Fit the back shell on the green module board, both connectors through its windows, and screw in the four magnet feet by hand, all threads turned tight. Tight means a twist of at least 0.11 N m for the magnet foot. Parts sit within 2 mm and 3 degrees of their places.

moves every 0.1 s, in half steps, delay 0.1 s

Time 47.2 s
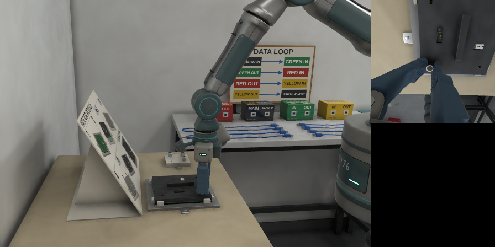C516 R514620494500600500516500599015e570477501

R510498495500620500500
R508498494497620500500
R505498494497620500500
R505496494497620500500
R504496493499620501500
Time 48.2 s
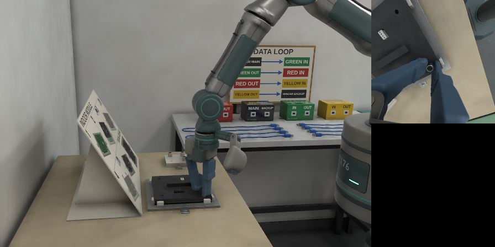C516 R515620491500600500578500438015e570477499

R497496497499620501500
R496496499500620500500
R497496500500620500500
R496496502501620501500
R497496503501620501500
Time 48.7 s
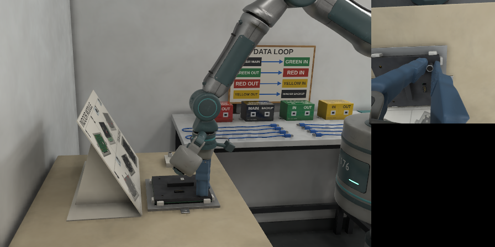C516 R513620491500600500470500405015e570478499

R499496504500620500500
R500496506500620500500
R500496506500620500500
R502496507500620500500
R504496507500622500500
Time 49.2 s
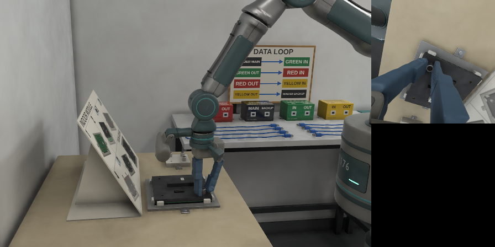C516 R512620492500600499401500484014e569478500

R504496507501622499500
R506496505501620499500
R509496505500620500500
R509496503499612499510
R507496501499570499509
